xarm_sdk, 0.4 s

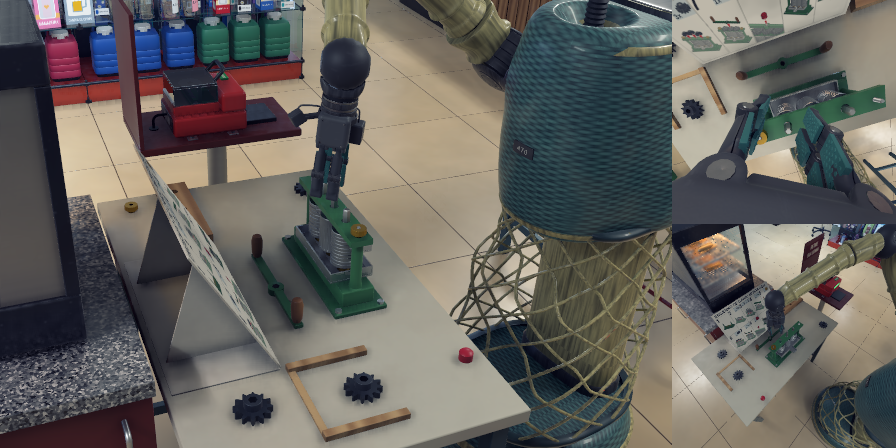R 735 30 245, 7 -6 -100, -70 -71 0, 46. Base. Camera 1485 1159 969, -48 -71 -51, -84 54 4
arm.set_servo_cartesian([734.8, 30.1, 245.4, -180.0, -5.4, -44.5])
arm.set_gripper_position(350)
base.move(0.0, 0.0, 0.0)

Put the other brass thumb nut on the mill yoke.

arm.set_servo_cartesian([771.1, -51.7, 242.3, -180.3, -13.6, -42.5])
arm.set_gripper_position(410)
